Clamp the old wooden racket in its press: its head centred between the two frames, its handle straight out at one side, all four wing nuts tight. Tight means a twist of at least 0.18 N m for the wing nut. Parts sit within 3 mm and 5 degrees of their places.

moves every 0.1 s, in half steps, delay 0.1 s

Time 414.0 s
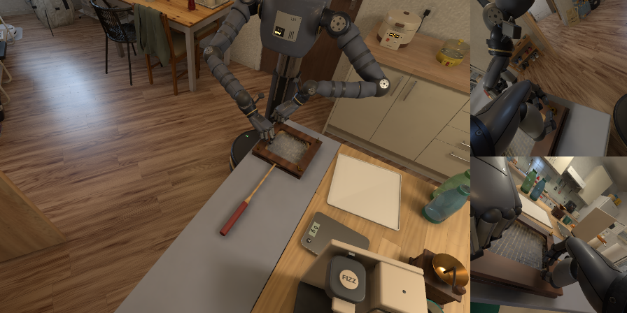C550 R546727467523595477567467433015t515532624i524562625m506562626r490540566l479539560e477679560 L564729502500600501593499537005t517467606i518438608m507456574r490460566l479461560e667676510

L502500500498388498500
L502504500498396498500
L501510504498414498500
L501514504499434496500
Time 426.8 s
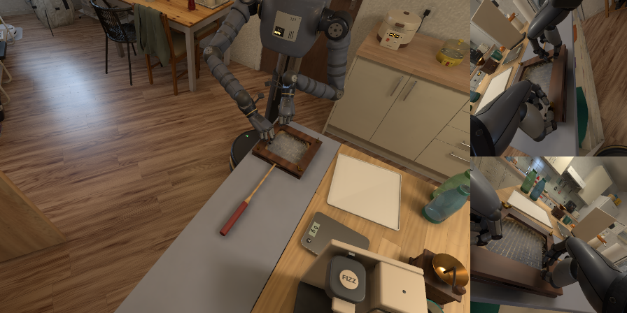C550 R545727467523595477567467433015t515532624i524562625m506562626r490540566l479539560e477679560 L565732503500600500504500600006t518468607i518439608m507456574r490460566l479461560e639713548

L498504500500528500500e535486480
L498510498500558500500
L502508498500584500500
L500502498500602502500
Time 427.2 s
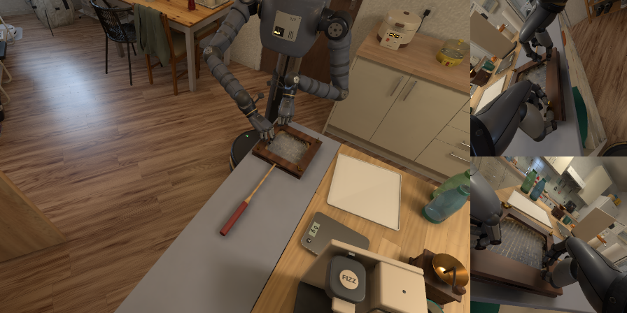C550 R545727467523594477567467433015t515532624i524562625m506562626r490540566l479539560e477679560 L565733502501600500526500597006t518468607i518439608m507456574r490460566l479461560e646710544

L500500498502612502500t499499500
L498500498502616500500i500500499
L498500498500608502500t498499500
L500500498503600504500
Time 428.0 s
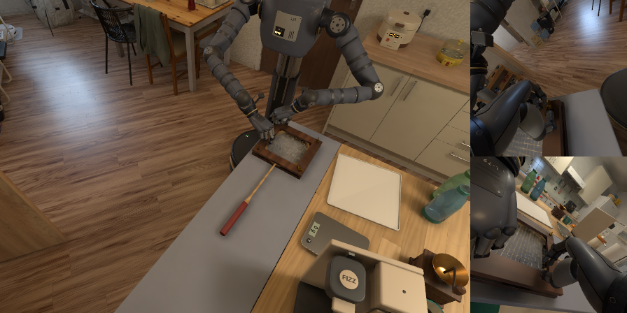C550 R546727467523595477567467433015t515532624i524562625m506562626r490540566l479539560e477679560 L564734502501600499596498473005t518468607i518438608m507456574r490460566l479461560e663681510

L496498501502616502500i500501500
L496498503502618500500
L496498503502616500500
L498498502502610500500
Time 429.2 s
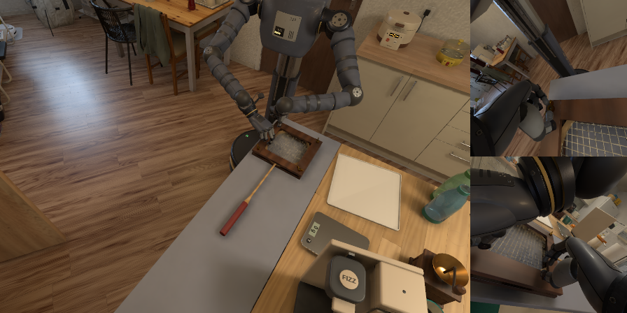C550 R545727467523595477567467433015t515532624i524562625m506562626r490540566l479539560e477679560 L563732503500600499504499400005t517467606i518439608m507456574r490460566l479461560e636678495

L502486498500384502500t501501500
L502492498500386502500
L502496498500390502500e579496547
L502498500498396502500i500501500e562510554
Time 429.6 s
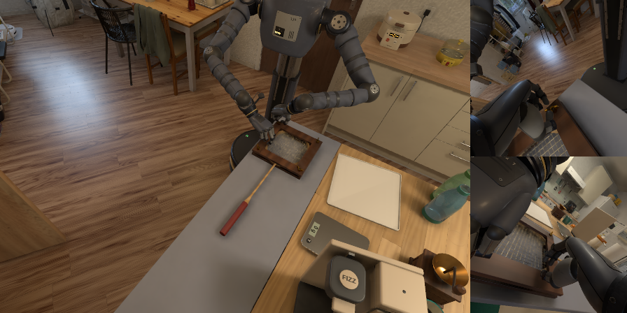C550 R546727467523595477567467433015t515532624i524562625m506562626r490540566l479539560e477679560 L564730502501600500579499439006t518468606i518438608m507456574r490460566l479461560e656677503

L502498500498402500500e544522555
L502500502498404500500
L500500502498402500500
L500500502498400500500
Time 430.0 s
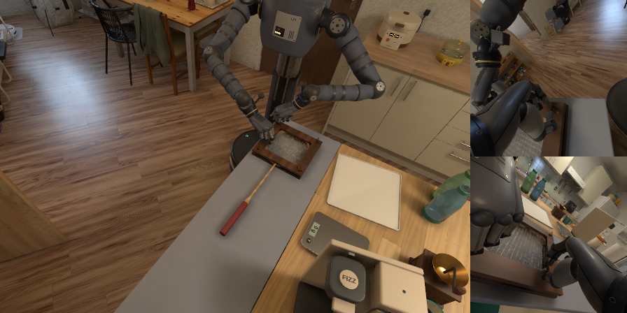C550 R546727467523595477567467433015t515532624i524562625m506562626r490540566l479539560e477679560 L564730502501600500599499511006t518468606i518439608m507456574r490460566l479461560e667681514

L500500500498392500500
L500500500498388500500
L502502502498392498500
L502506502498404498500
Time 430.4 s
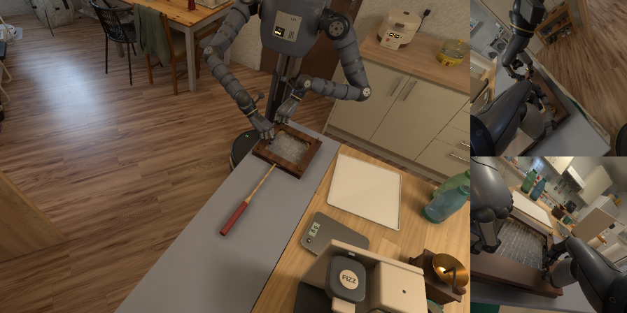C550 R546727467523595477567467433015t515532624i524562625m506562626r490540566l479539560e477679560 L565730502499600501561499579006t518468606i518439608m507456574r490460566l479461560e659698529

L501512504500424498500
L501518504499458496500
L500518500499510496500
L500512498500558498500
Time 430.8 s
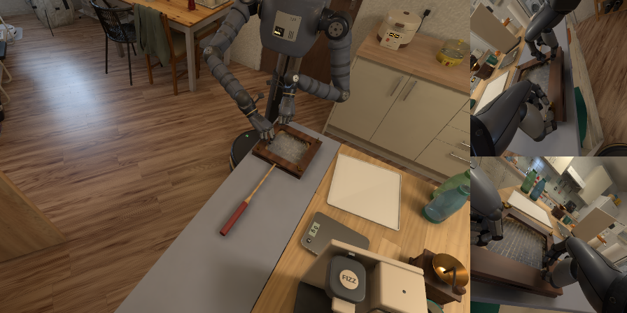C550 R545727467523595477567467433015t515532624i524562625m506562626r490540566l479539560e477679560 L565732503499600501510499599006t518468606i518439608m507456574r490460566l479461560e644710541

L500506498500590500500e591438439
L500502498500606500500
L500500498500614500500t499499500
L498500498502614502500
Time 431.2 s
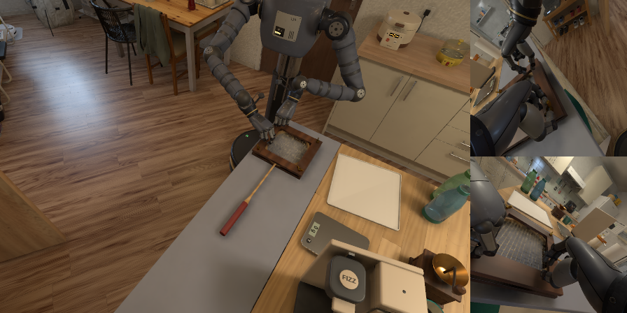C550 R546727467523595477567467433015t515532624i524562625m506562626r490540566l479539560e477680560 L565734502501600500565499576006t519468606i518438608m507456574r490460566l479461560e660698529

L498500498502604502500
L500498498500596502500t498499500
L498498498500594502500e487444435
L498500498502594502500
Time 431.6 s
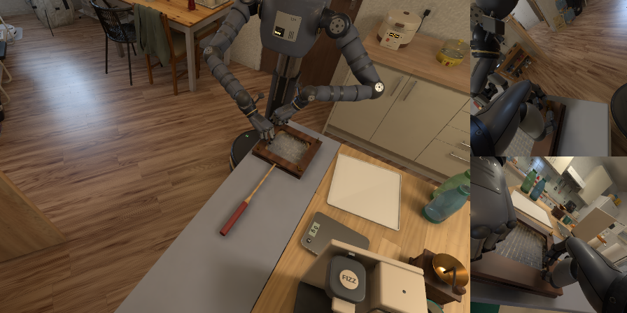C550 R546727467523595477567467433015t515532624i524562625m506562626r490540566l479539560e477679560 L564734502502600499600498506006t518468606i518438608m507456574r490460566l479461560e666680513

L497500496502598502500
L496500499502608502500
L496498503502616502500
L496498503502618500500
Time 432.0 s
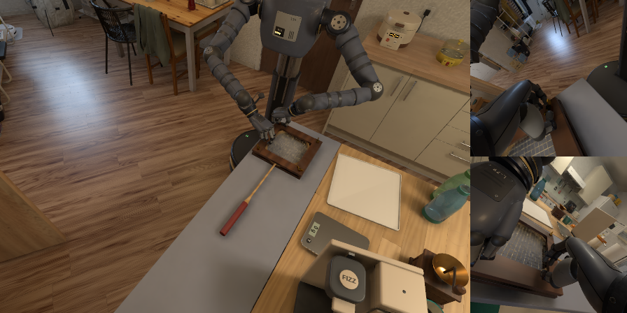C550 R546727467523595477567467433015t515532624i524562625m506562626r490540566l479539560e477680560 L564734502501600499577499436005t517467606i518438608m507456574r490460566l479461560e656676502

L496498503500616500500t499500500
L499498504500610500500e406484462
L499498504500596498500
L500498502500576498500t499500500
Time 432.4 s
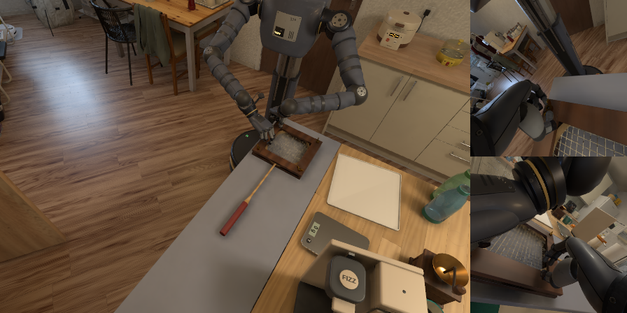C550 R545727467523595477567467433015t515532624i524562625m506562626r490540566l479539560e477679560 L564734503499600499502499400006t517468606i518438608m507456574r490460566l479461560e636676494

L500498502502552498500
L500498502502526500500
L500500500500508500500
L500500500t500499500
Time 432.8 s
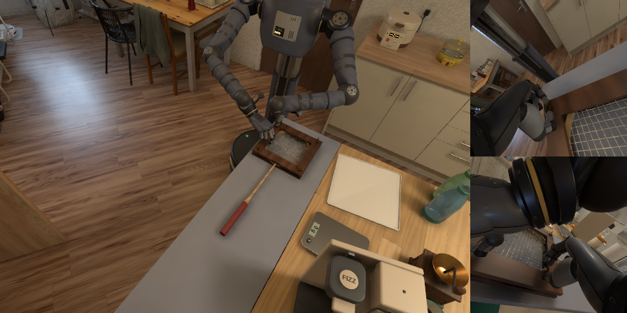C550 R545727467523595477567467433015t515532624i524562625m506562626r490540566l479539560e477679560 L564734503499600500462500407006t517468607i518438608m507456574r490460566l479461560e627675491

hold
R498504500 L500498500500490500500
R496514503 L500494502500464500500
R497524505 L500488502500436500500
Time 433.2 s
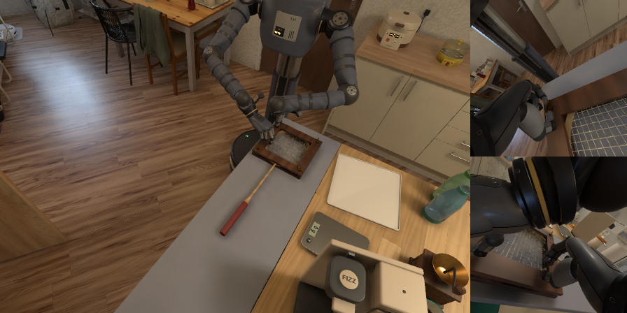C550 R545728467523595477567467433015t515532624i524562625m506562626r490540566l479539560e477680560 L563734503500600500464499407006t517468607i518438608m507456574r490460566l479461560e627675491

R497526505 L500486500500412500500e571496512
R499528506 L502486498500396500500
R500526502 L503488493502388500500
R502524500t500494503 L503490491502386502500
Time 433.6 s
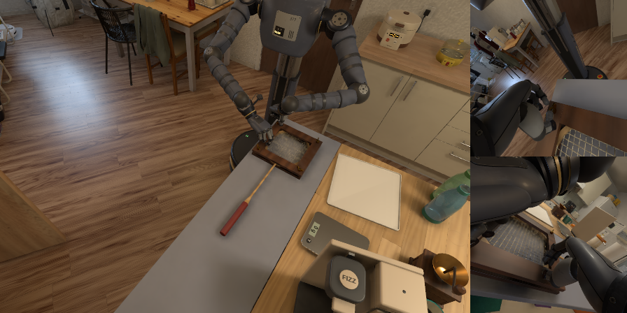C550 R544730468523594476567467433010t515537622i524562625m506562626r490540566l479539560e477681562 L563731504501600499527499404005t517467607i518439608m507456574r490460566l479461560e642675494

Rt500492503 L503494491500388502500
Rt500490504 L503498493500392502500
Rt500488504 L502500498500398502500e563518556
Rt500486504 L500500498498400502500e542560580
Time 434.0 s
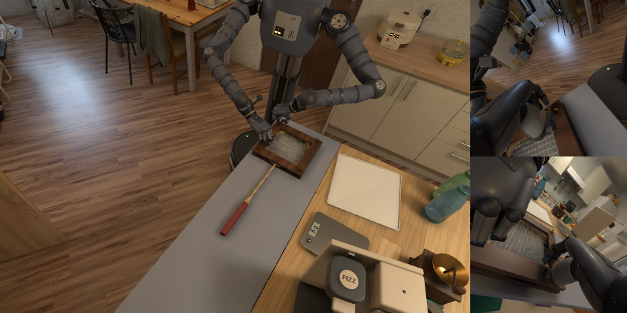C550 R544730468523594476567467433008t515539623i524562625m506562626r490540566l479539560e477681562 L564729503501600500590499457005t517467607i518439608m507456574r490460566l479461560e661672502

Rt499485503 L502502498498398500500e522578590
Rt499484503 L503502495500398500500
Rt499483503 L503502495498394500500e477580579
Rt500483503 L501502496498388498500
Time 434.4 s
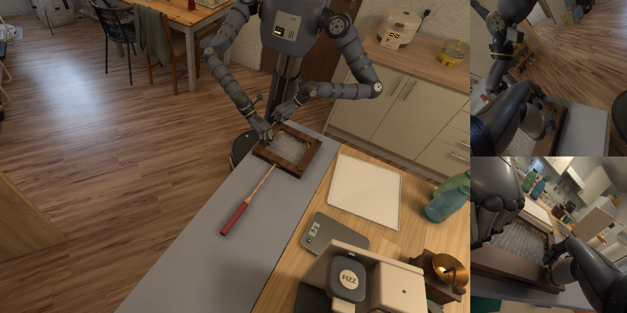C550 R544730468524594476567466434010t515537623i524562625m506562626r490540566l479539560e477681561 L564729503500600501595499532005t517467607i518439608m507456574r490460566l479461560e667686519

Rt500482503 L501502496498388498500
Rt500482503 L500504498498394498500
Rt500481503 L500508500500408498500
Rt500480503 L500516500500428498500
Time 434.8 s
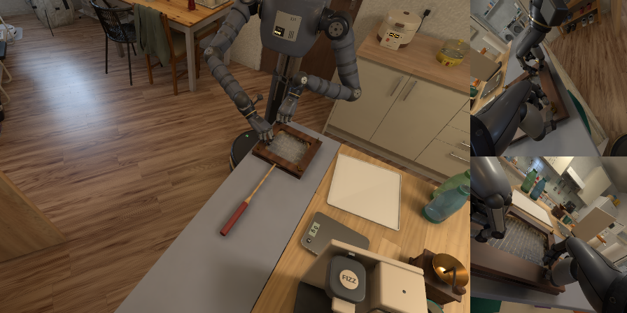C550 R545730468524594476567466434011t515536624i524562625m506562626r490540566l479539560e477681561 L565730503499600501540500592005t517467607i518439608m507456574r490460566l479461560e652706538

Rt500479503 L500520498
Rt500479503 L499518496500514498500
Rt500478503 L499512494500554498500e561466463
Rt500477503 L499506496500580498500e585446440
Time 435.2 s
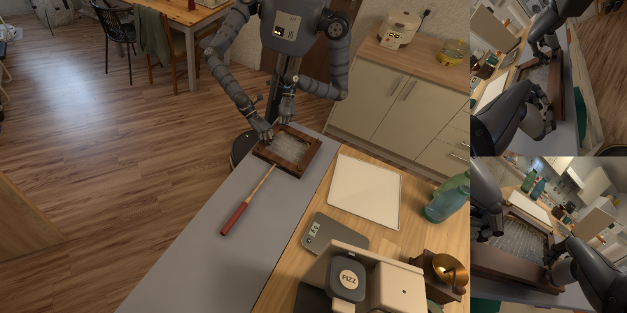C550 R545730468524594476567466434011t515535624i524562625m506562626r490540566l479539560e477681561 L565733503499600500516500599005t517467607i518439608m507456574r490460566l479461560e645710544

L499502496500592500500
Rt500477503 L497502496502596500500t500500499
L497502496502598500500
Rt500476503 L497502496502598502500
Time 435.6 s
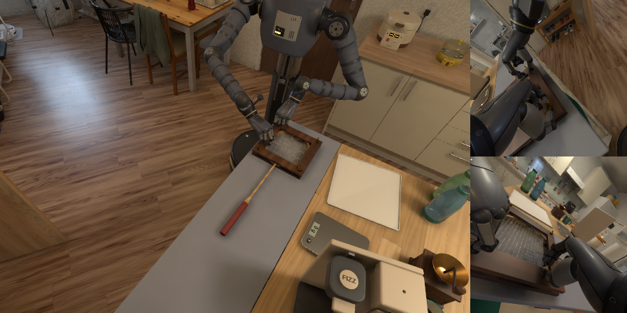C550 R545730467524594476567466434013t515534624i524562625m506562626r490540566l479539560e477681561 L565734503501600500573500568005t517467607i518438608m507456574r490460566l479461560e662697529

Rt500476502 L496500499502596502500
Rt500476502 L496500499502596502500
Rt500476502 L496500499502596502500
L496500499502596502500
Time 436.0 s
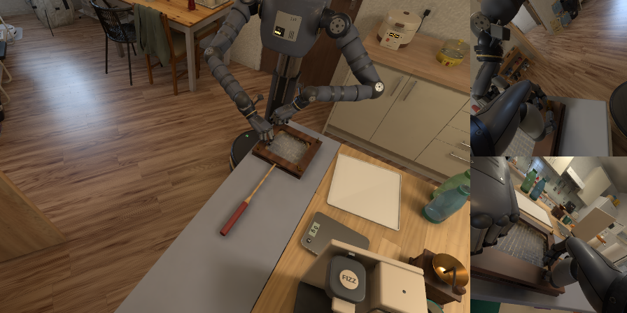C550 R545730467524594476567466434014t515533624i524562625m506562626r490540566l479539560e477681561 L564734502501600500600499501006t518468606i518438608m507456574r490460566l479461560e666681513

Rt500476503 L496500501502596500500
L496500501500596500500t499500500
L496502503502596502500i500502499
Rt500476503 L498502502502596500500
